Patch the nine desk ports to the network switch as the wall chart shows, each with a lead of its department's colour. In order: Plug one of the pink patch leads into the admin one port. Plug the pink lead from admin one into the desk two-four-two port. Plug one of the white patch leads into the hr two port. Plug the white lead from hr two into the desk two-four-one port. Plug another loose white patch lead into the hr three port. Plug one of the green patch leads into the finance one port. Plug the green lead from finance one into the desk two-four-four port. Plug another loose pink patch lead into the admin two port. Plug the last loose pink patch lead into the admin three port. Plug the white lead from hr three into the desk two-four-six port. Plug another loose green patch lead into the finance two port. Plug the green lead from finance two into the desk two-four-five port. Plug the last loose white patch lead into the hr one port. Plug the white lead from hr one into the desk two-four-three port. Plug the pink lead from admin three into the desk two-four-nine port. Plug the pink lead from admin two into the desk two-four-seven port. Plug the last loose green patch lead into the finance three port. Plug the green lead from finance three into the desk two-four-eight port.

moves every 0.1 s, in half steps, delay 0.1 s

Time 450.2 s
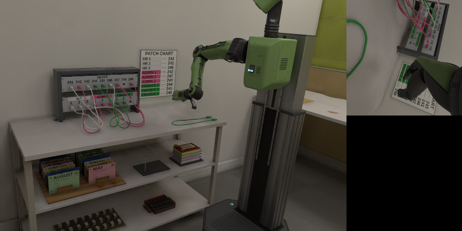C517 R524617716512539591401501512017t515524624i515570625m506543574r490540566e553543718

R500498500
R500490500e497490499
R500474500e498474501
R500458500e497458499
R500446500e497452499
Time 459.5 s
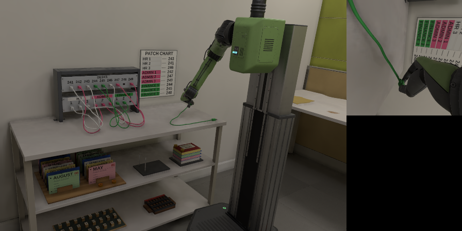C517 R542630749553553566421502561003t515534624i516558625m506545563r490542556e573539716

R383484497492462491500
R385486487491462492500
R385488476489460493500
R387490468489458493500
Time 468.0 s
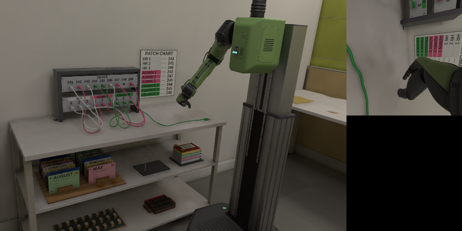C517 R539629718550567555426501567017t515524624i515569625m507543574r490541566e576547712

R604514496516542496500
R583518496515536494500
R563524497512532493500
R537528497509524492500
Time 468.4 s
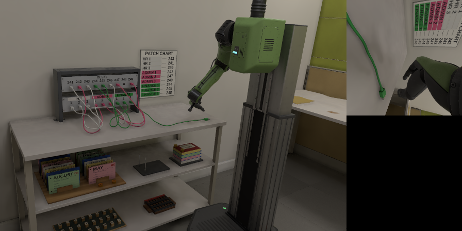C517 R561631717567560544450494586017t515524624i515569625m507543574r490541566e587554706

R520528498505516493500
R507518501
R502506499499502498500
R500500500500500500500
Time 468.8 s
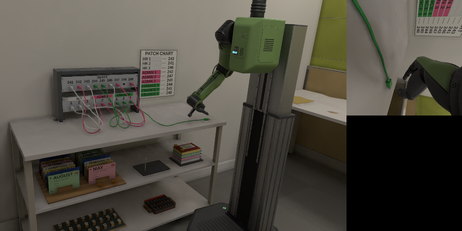C517 R567637716575555537461492592017t515524624i515569625m507543574r490541566e589561701

hold
hold
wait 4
R501510502499502498500
R502522503497502499500t500499500i500501500
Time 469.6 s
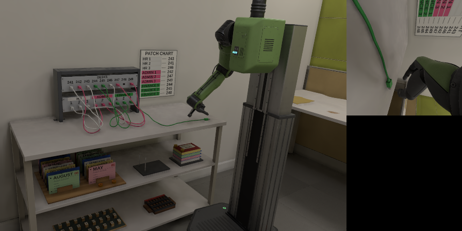C517 R567637716575555537461492592017t515524624i515569625m507543574r490541566e589561701

R504530502495504499500t500505499i500496499
R505532501495504499500t500501500i500498500
R504528500496504498500t501507499i501494499
R503522501497504499500t500500501i500500501
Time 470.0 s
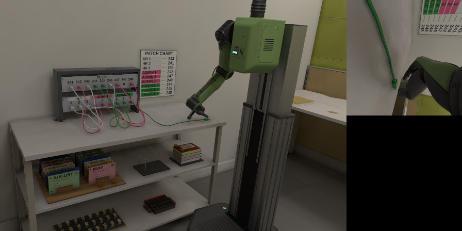C517 R568642717577555533463495593014t515527624i515567625m507543574r490541566e589564699

R501518502497502499500t500505499i500495499m500500499
R503514501t499497501i499502501m499500500
hold
R502502499500500500500
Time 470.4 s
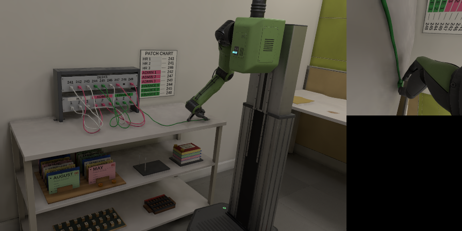C517 R569646717578555531465497594011t515528624i515566625m506543573r490541566e588566697

R500500500t500499500
hold
hold
R501502497499498503500
R501502497498498504500
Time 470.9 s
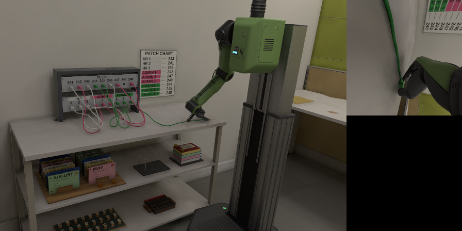C517 R569647717578555531465497594014t515526624i515567626m506543574r490541566e588566697

R501502497498498504500
R502500499
hold
R500500500
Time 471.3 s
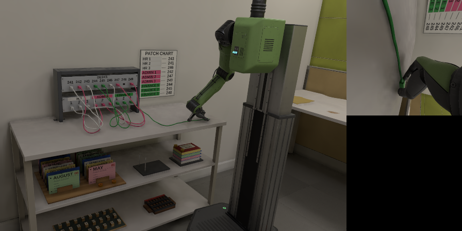C517 R569647716576557531464498593014t515526624i515567626m506543574r490541566e589566697

Rt500504500i500495500
Rt500505500i500494500
Ri500494500
Rt500504500i501493500
Rt500503500i501493500
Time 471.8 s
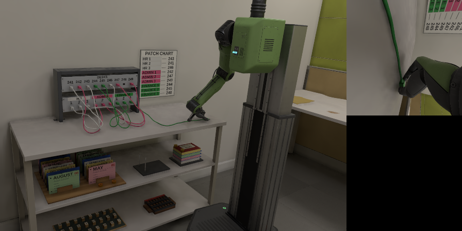C517 R569647716576557531464498593006t515531624i515562626m506543574r490541566e589566697

Rt500501500i500498499
Rt501512496i502486495m500500499r500500499
Rt503526490i505474488m501500497r500500497
Rt504535483i507466481
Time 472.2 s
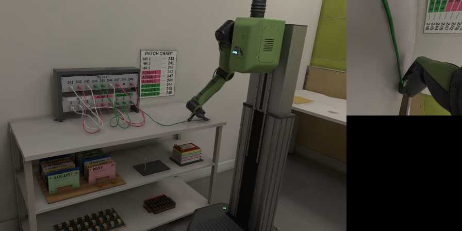C517 R569647716576557531464498593004t515532624i516558626m506543574r490541565e589566697

Rm500500497r500500497
R500496500t505535483i507466481m500500497r500500497
R497482499503498501500t505534484m500500497
R495464499504496500500m500500497r500500497
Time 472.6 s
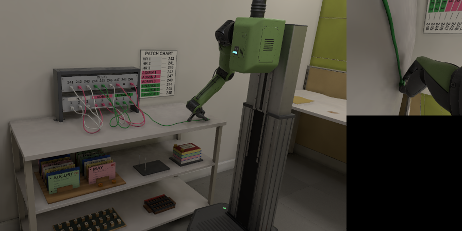C517 R569647716576557531464498593002t515534624i516558625m506544570r490541561e589566697

R495458496506496499500
R495462496506496499500m500500497r500501497
R496478498
Rm500500497r500501498
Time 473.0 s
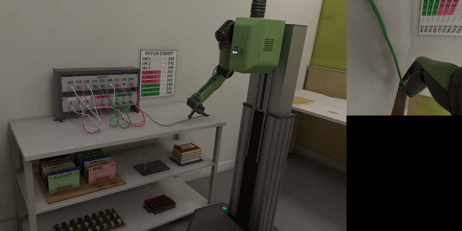C517 R568639716575555535461494592002t515533624i516558625m506544567r490541558e589562700

hold
hold
R482488508500494500500t505530487i506470485m500501499r500501499
R459474517501486502500t504527489i505472487
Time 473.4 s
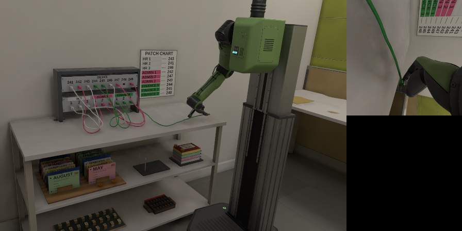C517 R567638716575555536461494592002t515533624i516558625m507544564r490542556e589562701

R436460525503480501500t504525490i505475488m500501499
R423452526503474501500t504523491i505476489
R409444526503470501500t503522492i504477490
R401438524504466500500t503521492i504478490
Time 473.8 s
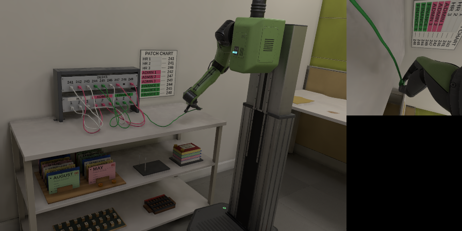C517 R553630722568555549446492584003t515533624i516558626m507545563r490543556e582556706

R397436517503464498500i504479491
R395436509505462497500t503520493
R395436505505462497500
R393436499507460496500
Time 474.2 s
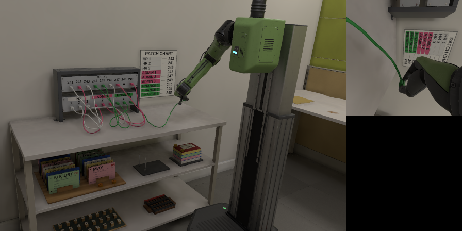C517 R527614726551552569424490564004t515533624i516558626m507545563r490543556e565543713

R394438491506458494500t503520493i503480492
R393442485505458493500
R393444478507458492500
R393446474507458492500
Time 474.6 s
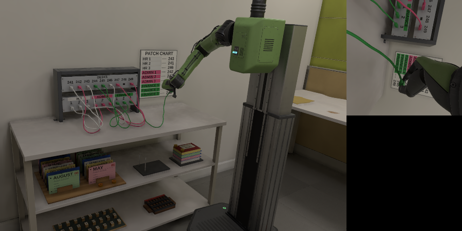C517 R507604724533547582409492541004t515533624i516558626m507545563r490543556e554534715

R393450469507456492500
R393454466506456490500
R391460463505456488500
R391464463505456488500
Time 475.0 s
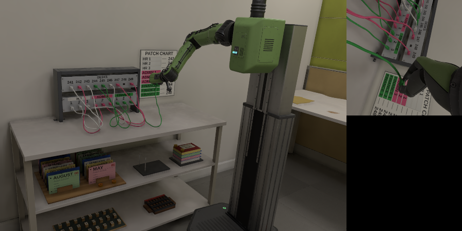C517 R480592717506541591400500507004t515533624i516558626m507545563r490543555e538521713

R389470462503454489500
R387476463499454489500
R393488469491456489500
R402500478485458490500e497498499
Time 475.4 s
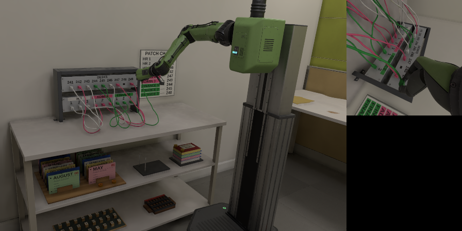C517 R459587711483541589403507478004t515533624i516558626m507545563r490543555e532514710

R423518486477464492500e506510503
R442530491472470495500
R459534500474478499500
R468532509478484501500
